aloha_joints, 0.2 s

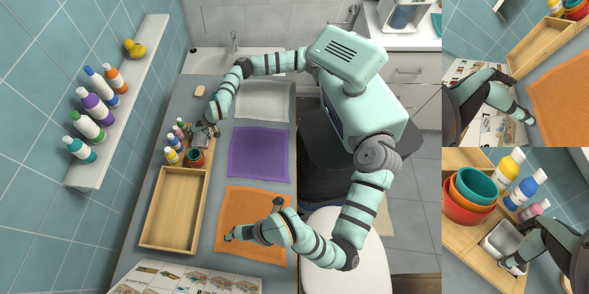R joints 95 40 -57 86 83 -115 114, 674 -85 841, 0 0 -100, 96 -29 0, 66, tips 13 1 105, 18 80 107, 4 79 105. L joints 60 60 10 104 110 -136 65, 581 365 949, 0 0 -100, -99 16 0, 78, tips 12 7 104, 17 -82 106, 3 -85 105. Torso joints 99. Base. Camera 588 478 1693, 1 -50 -86, -98 18 -11
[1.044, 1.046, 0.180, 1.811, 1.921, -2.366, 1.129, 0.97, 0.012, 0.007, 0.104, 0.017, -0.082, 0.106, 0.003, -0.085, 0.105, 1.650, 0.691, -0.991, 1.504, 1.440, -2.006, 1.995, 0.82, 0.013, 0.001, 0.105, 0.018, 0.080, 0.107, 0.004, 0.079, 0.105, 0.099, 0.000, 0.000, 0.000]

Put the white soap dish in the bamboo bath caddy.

[1.044, 1.046, 0.180, 1.811, 1.921, -2.366, 1.128, 0.97, 0.012, 0.006, 0.105, 0.018, -0.086, 0.105, 0.003, -0.086, 0.105, 1.646, 0.689, -0.992, 1.503, 1.433, -1.999, 1.992, 0.63, 0.013, 0.015, 0.105, 0.018, 0.076, 0.107, 0.004, 0.069, 0.105, 0.099, 0.000, 0.000, 0.000]
